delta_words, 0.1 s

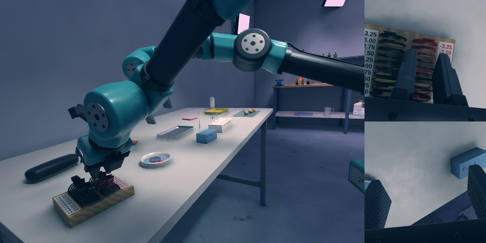R -95 106 736, 27 90 34, 56 -43 71, 94. L -205 179 425, -46 76 46, 68 -3 73, 22. Camera 253, -1 20 98, 100 7 0

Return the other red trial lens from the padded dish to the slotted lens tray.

R right 0 L up 18 near 1 tipaway 0
